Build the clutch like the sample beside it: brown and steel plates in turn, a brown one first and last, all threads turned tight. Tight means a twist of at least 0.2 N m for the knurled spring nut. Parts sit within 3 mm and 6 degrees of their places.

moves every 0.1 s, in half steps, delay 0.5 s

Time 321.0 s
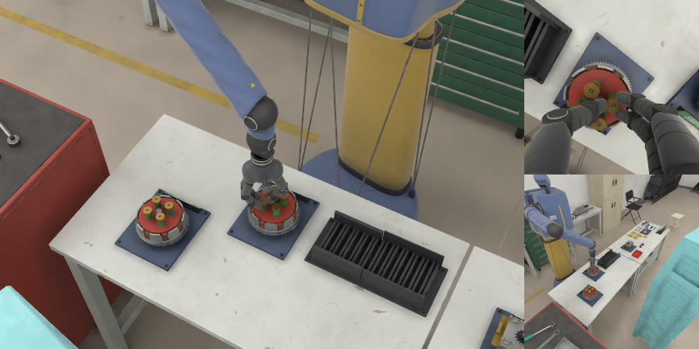C552 R486911545500600500400500498012t500482676i515517677m485516677e427752602

Rt500499500i500501500m500501500
R502498501t500498500i500503500m500502500
Rt500499499m500503499
Rm500502500
Ri500501500
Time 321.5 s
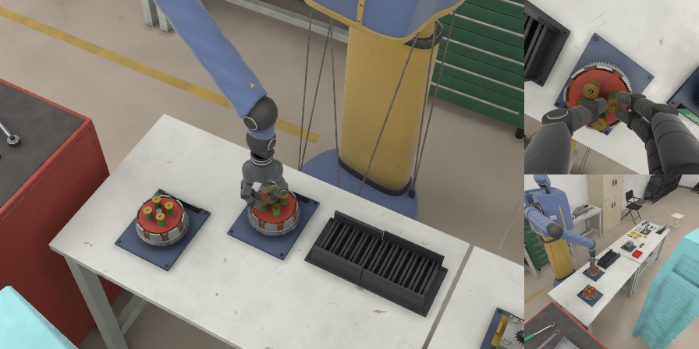C552 R486911545500600500400500499013t500481676i515517678m485517677e427753603

hold
R503494500
R503488500
R503480500
R504474501
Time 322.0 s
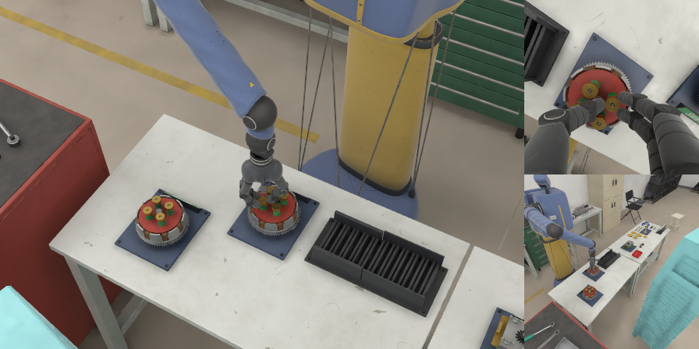C552 R485911545500600500400500500020t500477676i515520678m485520677e426753603

R506470505502508501500t500500501i500501500m500502500
R510472513502524501500t500499501
R512480517500544500500i500501500
R513490519500562500500i500501500
R513496519500576500500t500499500
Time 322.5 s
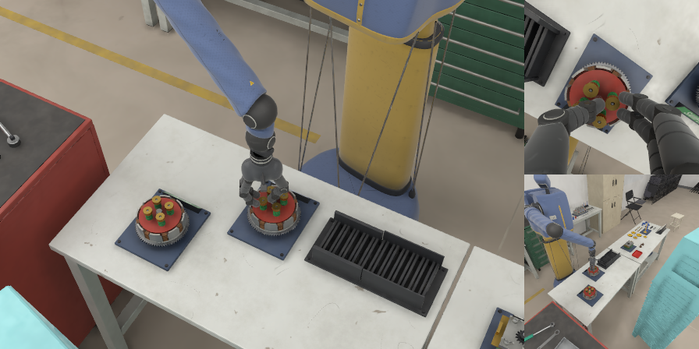C552 R485909545500600500400500500020t500477676i515521678m485520678e426751603

R515500520502586501500
R513502519502584501500
R516502516500572500500m500501500
R513508513499552502500e491528508
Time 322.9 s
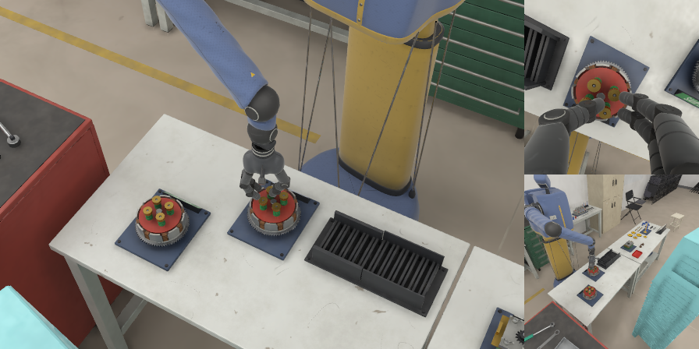C552 R487903547500600500402500518022t500477676i515522678m485522678e424750605

R510518513502528501500e501522498
R508526509502512501500
R505532504
R503526503
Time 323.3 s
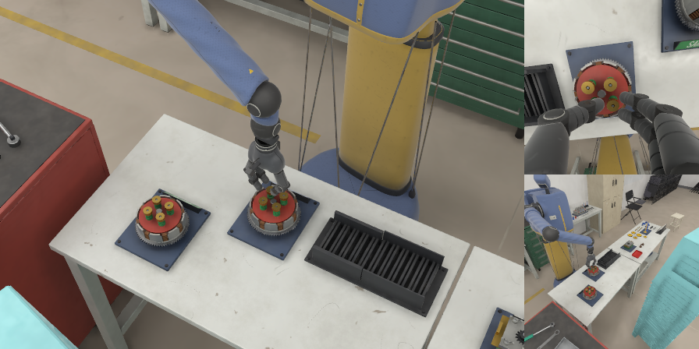C552 R489903551500600500429500571023t500476677i515522678m485522678e419758609

hold
hold
hold
hold
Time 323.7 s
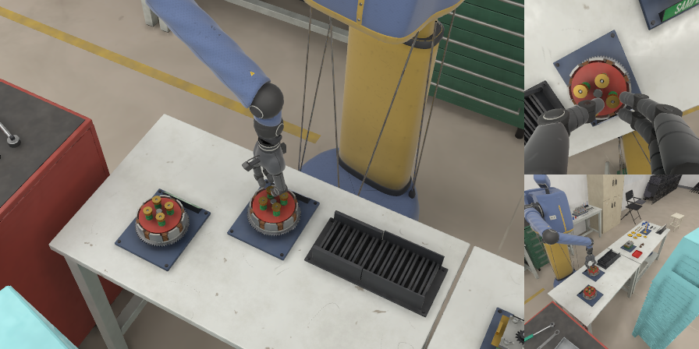C552 R491907554500600500450500587024t500476677i515522678m485523678e419763609

hold
R504498498498500499500t500504500i500495500m500496500
R505498497
Rt500504500i500495500m500496500
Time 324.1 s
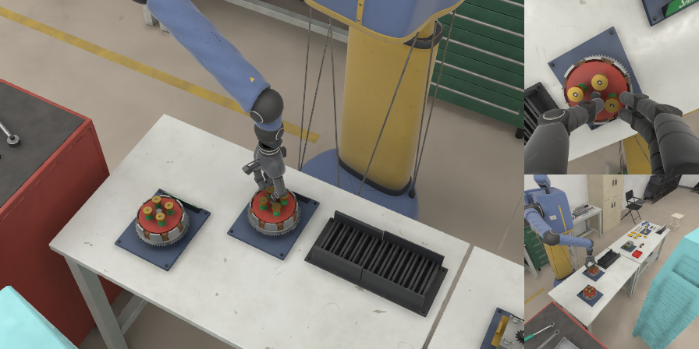C552 R491911554500600500450500587024t500476676i515522678m485523678e419766609

Rt500499500i500500499m500496500
Rt500499500i500500499m500496500
Rt500505498i500494498m500497499
Rt500516494i500487496m500491496
R503498500499502502500t500524490i500480493m500484493
